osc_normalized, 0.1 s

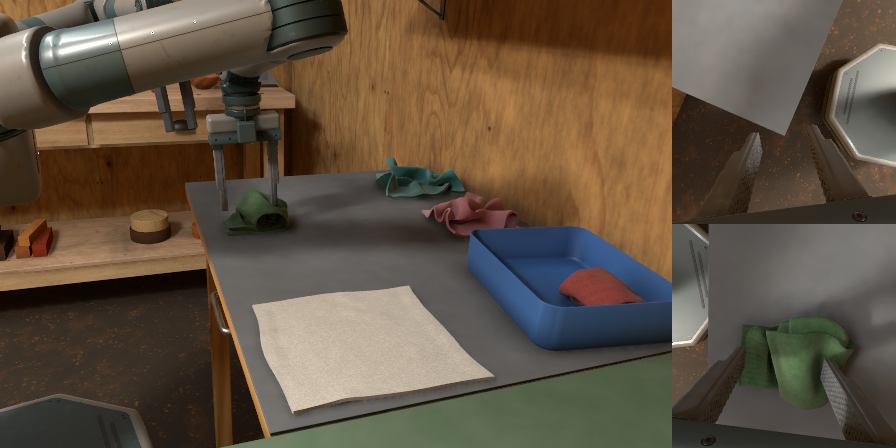R 474 -153 850, 4 -1 -100, 97 -24 5, 83. L 443 169 940, 9 -24 -97, -94 -34 0, 50. Base. Camera 76 -1135 1203, 48 80 -35, 86 -51 3

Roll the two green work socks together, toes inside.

[-0.031, 0.012, 0.011, 0.017, 0.071, 0.000, -0.44, 0.000, 0.000, 0.000, 0.000, 0.000, 0.000, 0.21, 0.000, 0.000, 0.000]
